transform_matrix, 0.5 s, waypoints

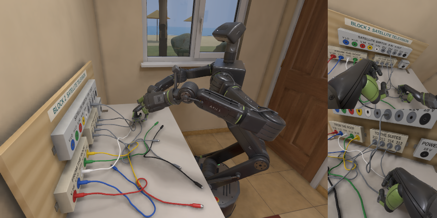R 465 294 33, -28 41 -87, 82 57 0, 0, tips 18 36 107, 18 59 108, 7 43 75, -10 40 66, -22 39 60. L 342 448 260, 54 -63 -57, -76 -65 0, 10, tips 18 -30 106, 17 -65 108, 6 -43 74, -10 -40 66, -21 -39 60. Base. Camera 56 1074 574, 28 -85 -45, -94 -33 3
right matrix: -0.491 0.823 -0.284 0.465 0.716 0.568 0.406 0.294 0.495 -0.004 -0.869 0.033; gripper: 0.000; thumb: 0.018 0.036 0.107; index: 0.018 0.059 0.108; middle: 0.007 0.043 0.075; ring: -0.010 0.040 0.066; little: -0.022 0.039 0.060
left matrix: 0.373 -0.757 0.536 0.342 -0.427 -0.653 -0.626 0.448 0.824 0.005 -0.567 0.260; gripper: 0.010; thumb: 0.018 -0.030 0.106; index: 0.017 -0.065 0.108; middle: 0.006 -0.043 0.074; ring: -0.010 -0.040 0.066; little: -0.021 -0.039 0.060
base: 0.000 0.000 0.000

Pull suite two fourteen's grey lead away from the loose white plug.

right matrix: -0.490 0.824 -0.283 0.467 0.717 0.566 0.406 0.291 0.495 -0.004 -0.869 0.032; thumb: 0.018 0.035 0.106; index: 0.019 0.059 0.108; middle: 0.007 0.044 0.075; ring: -0.010 0.040 0.067; little: -0.021 0.039 0.059
left matrix: 0.372 -0.759 0.535 0.342 -0.426 -0.652 -0.627 0.447 0.824 0.006 -0.566 0.260; thumb: 0.018 -0.029 0.106; index: 0.018 -0.065 0.107
